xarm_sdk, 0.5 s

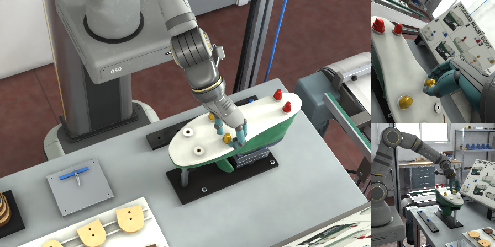R 526 61 196, -1 -1 -100, 93 36 -1, 22, tips 13 22 105, 20 57 105, 6 57 105. Base. Camera 1104 -370 1223, -51 29 -81, 44 90 5
arm.set_servo_cartesian([525.6, 61.1, 196.1, -179.2, 0.2, 111.1])
arm.set_gripper_position(237)
arm.move_thumb(12.6, 22.0, 104.7)
arm.move_index(19.6, 57.0, 105.4)
arm.move_middle(5.7, 57.0, 104.9)
base.move(0.0, 0.0, 0.0)

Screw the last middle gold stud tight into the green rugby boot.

arm.set_servo_cartesian([527.7, 61.3, 197.9, -179.9, 0.0, 171.6])
arm.set_gripper_position(235)
arm.move_thumb(12.6, 21.3, 104.7)
arm.move_index(19.6, 57.4, 105.6)
arm.move_middle(5.7, 57.1, 104.8)
